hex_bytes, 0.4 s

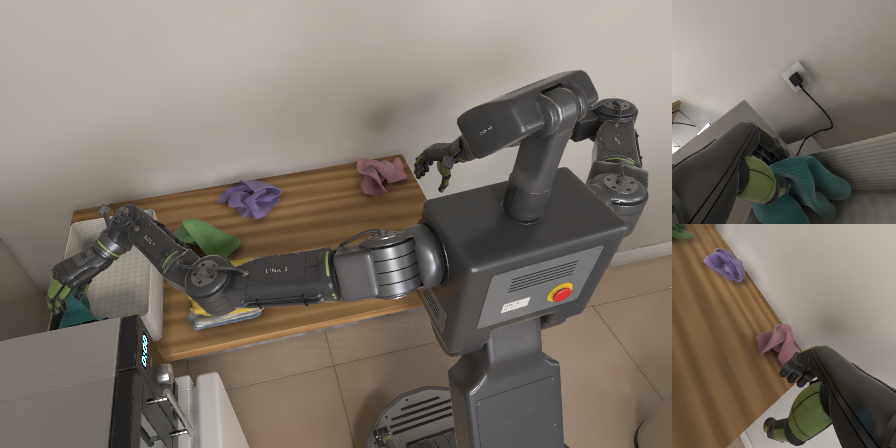R 224 844 1003, -5 100 6, -68 -8 73, 57, tips 15 11 124, 21 83 126, 4 83 126, -12 83 122, -28 85 109. L -610 845 636, -35 88 -31, 67 47 57, 6, tips 6 -36 124, 22 -55 125, 4 -59 127, -12 -78 122, -27 -83 109. Base. Camera 1863, -2 71 71, 100 3 0

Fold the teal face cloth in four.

80080080080080080068180080080080080080080080080080080080080080080080F88E8747C97D07B0FFA800800800800800800800800800800800800800800800800800800
